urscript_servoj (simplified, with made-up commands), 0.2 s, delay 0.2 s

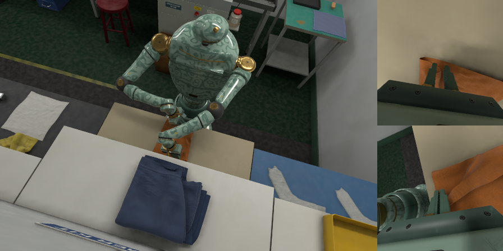R joints 65 35 -80 121 85 -73 16, 372 0 33, -1 55 -84, 100 -7 -5, 2. L joints 91 -13 -106 38 115 -108 88, 583 16 29, 6 35 -93, 0 -94 -35, 18. Torso joints 273. Base. Camera 974 73 1198, -46 -3 -89, -26 96 10
right: servoj([1.1267, 0.6083, -1.3923, 2.1142, 1.4853, -1.2818, 0.2871])
right: rq_move(250)
left: servoj([1.5953, -0.2281, -1.8497, 0.6709, 2.0083, -1.8889, 1.5380])
left: rq_move(213)
set_torso([0.273])
set_base([0.000, 0.000, 0.0000])

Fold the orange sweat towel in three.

right: servoj([1.2219, 0.6378, -1.4412, 2.1442, 1.5766, -1.4288, 0.4507])
right: rq_move(195)
left: servoj([1.5891, -0.2035, -1.7822, 0.7274, 1.9657, -1.7470, 1.5049])
set_base([0.000, 0.000, -0.0004])
